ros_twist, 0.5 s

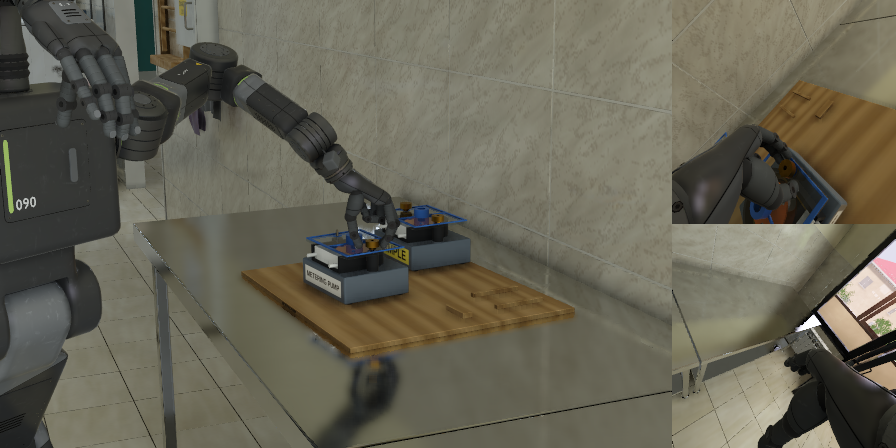R 461 -197 452, 0 0 -100, 100 0 0, 96, tips 15 -12 123, 21 106 124, 4 106 125, -13 107 122, -28 104 102. L 253 564 121, 0 -1 -100, -65 -76 1, 30, tips 15 -24 124, 24 -69 125, 7 -70 125, -10 -41 66, -21 -40 58. Camera 1436 -937 616, -63 74 -23, 77 64 -2

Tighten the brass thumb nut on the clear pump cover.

right_twist: {linear: {x: 0.003, y: 0.000, z: -0.001}, angular: {x: 0.00, y: 0.00, z: 0.00}}
right_gripper: {position: 0.096}
right_thumb: {thumb_x: 0.000, thumb_y: 0.000, thumb_z: 0.000}
right_index: {index_x: 0.000, index_y: 0.000, index_z: 0.000}
right_middle: {middle_x: 0.000, middle_y: 0.000, middle_z: 0.000}
right_ring: {ring_x: 0.000, ring_y: 0.000, ring_z: 0.000}
right_little: {little_x: 0.000, little_y: 0.000, little_z: 0.000}
left_twist: {linear: {x: 0.005, y: 0.000, z: 0.000}, angular: {x: 0.01, y: 0.01, z: 1.39}}
left_gripper: {position: 0.031}
left_thumb: {thumb_x: 0.000, thumb_y: 0.000, thumb_z: 0.000}
left_index: {index_x: 0.000, index_y: 0.000, index_z: 0.000}
left_middle: {middle_x: 0.000, middle_y: 0.000, middle_z: 0.000}
left_ring: {ring_x: 0.000, ring_y: 0.000, ring_z: 0.000}
left_little: {little_x: 0.001, little_y: 0.002, little_z: 0.003}
